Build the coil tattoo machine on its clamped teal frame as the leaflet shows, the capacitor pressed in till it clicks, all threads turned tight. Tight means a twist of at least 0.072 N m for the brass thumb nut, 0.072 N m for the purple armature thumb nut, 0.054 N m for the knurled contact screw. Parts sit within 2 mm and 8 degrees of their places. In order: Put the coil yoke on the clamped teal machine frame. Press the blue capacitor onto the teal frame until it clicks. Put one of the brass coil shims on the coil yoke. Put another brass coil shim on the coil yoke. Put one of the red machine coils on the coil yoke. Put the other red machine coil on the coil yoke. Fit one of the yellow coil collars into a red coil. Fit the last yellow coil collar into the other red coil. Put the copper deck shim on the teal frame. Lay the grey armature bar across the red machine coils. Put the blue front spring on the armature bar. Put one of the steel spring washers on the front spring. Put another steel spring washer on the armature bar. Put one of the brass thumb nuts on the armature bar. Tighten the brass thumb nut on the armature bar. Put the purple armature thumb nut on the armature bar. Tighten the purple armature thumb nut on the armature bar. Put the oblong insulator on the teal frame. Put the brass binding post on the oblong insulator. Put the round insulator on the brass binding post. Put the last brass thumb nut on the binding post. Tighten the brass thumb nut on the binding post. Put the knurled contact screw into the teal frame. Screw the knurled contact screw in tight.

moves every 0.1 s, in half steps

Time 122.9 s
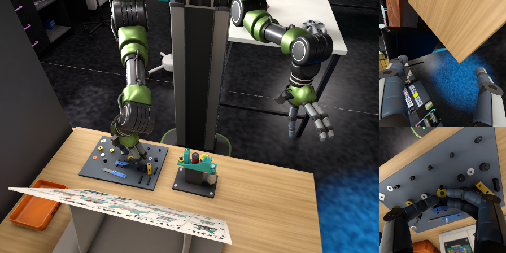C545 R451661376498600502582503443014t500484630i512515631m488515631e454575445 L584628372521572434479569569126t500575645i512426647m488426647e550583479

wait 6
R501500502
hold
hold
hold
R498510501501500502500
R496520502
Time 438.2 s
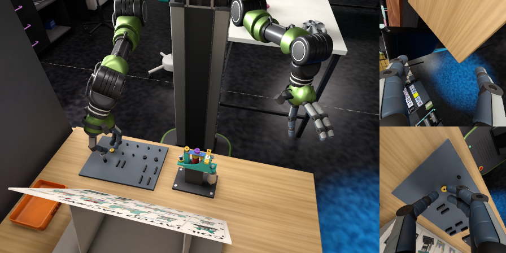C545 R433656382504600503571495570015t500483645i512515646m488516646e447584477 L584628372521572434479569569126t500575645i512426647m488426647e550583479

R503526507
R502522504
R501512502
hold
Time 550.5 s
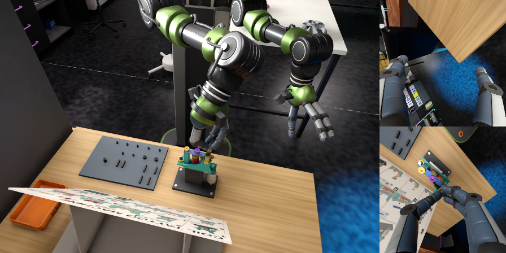C545 R512616353506600502589494546000t500490644i512505645m488508646e478564435 L584628372521572434479569569126t500575645i512426647m488426647e550583479

R496498506501626502500t500503499i500499500m500497499
R497498503501578502500t500499500i500500499m500500501
R497496503t500498500i500502500m500502500
Rt500497500i500503500m500503500
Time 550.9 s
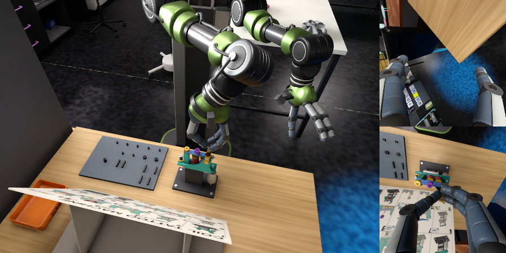C545 R511616353505600499600495502002t500489644i512506645m488510646e481558428 L584628372521572434479569569126t500575645i512426647m488426647e550583479

R498494501500474500500t500496500i500504500m500504499
R500496500500426500500t500498500
R500498500500384500500i500503500m500502500
R500498500501360502500i500503500
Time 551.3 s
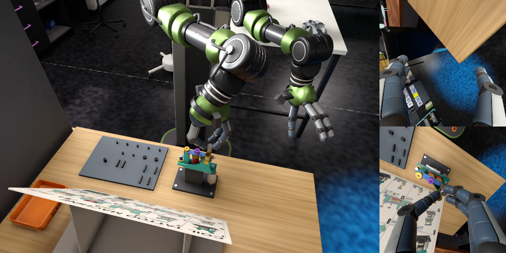C545 R512616353505600503590494544008t500486644i512510645m488513646e480561432 L584628372521572434479569569126t500575645i512426647m488426647e550583479

R500498500499350503500t500499501i500504501m500501501
R500498500498348501500i500504502m500502501
R500500500497346499500t500503501i500499502m500496501
R500500500497348499500
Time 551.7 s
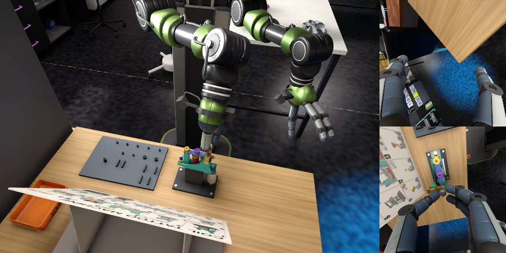C545 R512616353501600506523494597009t500487646i512512647m488513647e474569440 L584628372521572434479569569126t500575645i512426647m488426647e550583479

R500500500497374499500t500505500i500495500m500495500
R500500500497422499500t500499500i500494500m500494500
Ri500494500m500499500
R499500503t500502499i500499499m500498499
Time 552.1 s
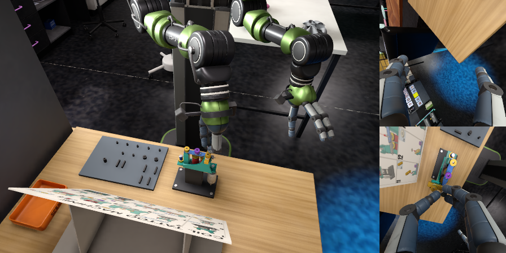C545 R512616352498600505478495598005t500487646i512507647m488510648e470571442 L584628372521572434479569569126t500575645i512426647m488426647e550583479

R497500503499526498500t500506498i500498498m500496498
R496500502499574498500t500510497i500497497m500493497
R494500502499616498500t500507498m500494498
R495500504500640500500i500498500
